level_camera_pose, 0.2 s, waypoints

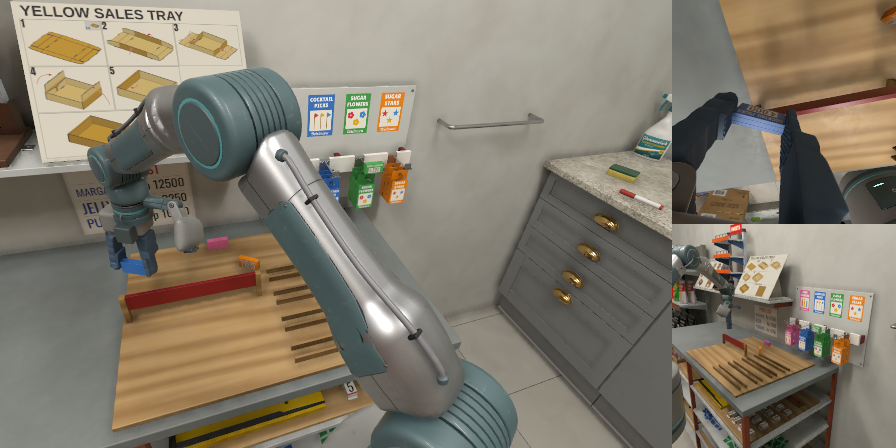R -362 564 608, 0 100 0, 99 0 -13, 56. Base. Camera 1507, 4 57 82, 100 -7 0
R409641402500600500599500487056 B500500500

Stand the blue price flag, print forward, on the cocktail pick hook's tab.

R413640403500600500598500479052
